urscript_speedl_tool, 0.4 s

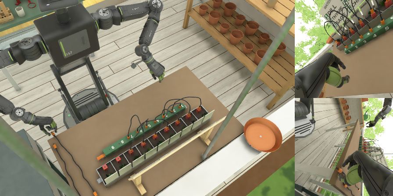R -522 1386 620, 31 82 -49, 84 1 54, 12, tips 15 28 124, 15 67 125, 6 43 74, -10 40 66, -21 39 59. L 98 1285 942, 17 99 3, -74 11 66, 12, tips 15 -27 124, 15 -66 126, 7 -43 74, -10 -40 66, -22 -39 60. Base. Camera 2206, 2 85 53, 100 -3 0

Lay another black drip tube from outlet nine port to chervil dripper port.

speedl(in_tool([0.017, 0.000, 0.024, 0.00, 0.00, 0.00]), a=5) # right
rq_move(222) # right
set_thumb([0.000, 0.000, 0.000]) # right
set_index([0.000, 0.000, 0.000]) # right
set_middle([0.000, 0.000, 0.000]) # right
set_ring([0.000, 0.000, 0.000]) # right
set_little([0.000, 0.000, 0.000]) # right
speedl(in_tool([0.000, 0.000, 0.000, 0.00, 0.00, 0.00]), a=5) # left
rq_move(221) # left
set_thumb([0.000, 0.000, 0.000]) # left
set_index([0.000, 0.000, 0.000]) # left
set_middle([0.000, 0.000, 0.000]) # left
set_ring([0.000, 0.000, 0.000]) # left
set_little([0.000, 0.000, 0.000]) # left
set_base([0.000, 0.000, 0.000])
